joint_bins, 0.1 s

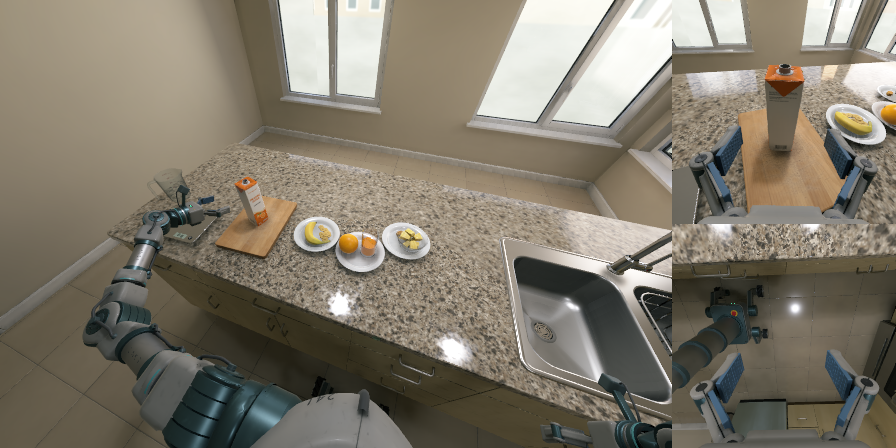R joints 65 115 -53 142 -73 90 -150, 209 -418 192, 0 0 -100, 0 -100 0, 96. L joints 9 77 4 63 -44 49 -67, 532 679 220, 92 -28 -28, -29 -96 1, 96. Torso joints 420. Base. Head 20 47. Camera 67 29 809, 64 23 -73, 34 -94 0

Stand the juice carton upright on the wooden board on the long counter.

done
